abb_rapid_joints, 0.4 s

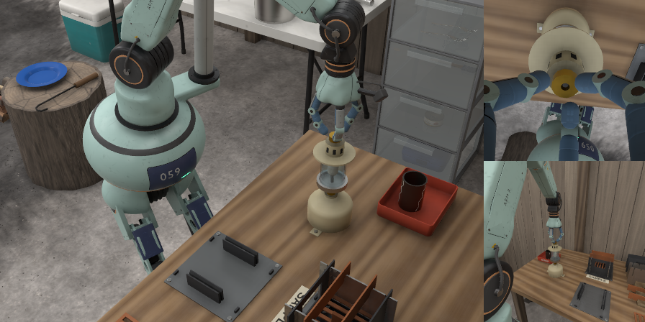R joints -29 15 100 -5 57 128, 406 228 264, 0 1 -100, -11 -99 -1, 28, tips 0 -24 145, 17 10 144, -16 16 145. Torso joints 250. Base. Camera 1109 -492 989, -65 43 -63, 59 81 -4
MoveAbsJ [-29.1,15.1,100.1,-4.7,56.7,127.7], vmax, fine, tool0;
g_MoveTo 28.3;
Set_thumb [0.0,-23.6,145.1];
Set_index [17.0,10.2,144.5];
Set_middle [-16.2,16.5,144.7];
Set_torso [249.8];
Set_base [0.0,0.0,0.0];

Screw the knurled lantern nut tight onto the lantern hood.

MoveAbsJ [-29.8,11.1,93.7,-4.3,67.1,127.3], vmax, fine, tool0;
g_MoveTo 79.1;
Set_thumb [0.0,-47.2,146.0];
Set_index [42.0,24.6,145.9];
Set_middle [-41.5,24.8,145.9];
Set_base [0.1,-0.1,0.0];
